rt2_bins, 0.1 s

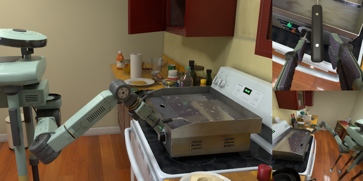R 698 -300 156, 64 23 -73, 34 -94 0, 44. Base. Camera 404 -1396 627, 18 95 -27, 98 -19 0

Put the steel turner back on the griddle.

0 120 124 137 128 130 126 161 128 128 128
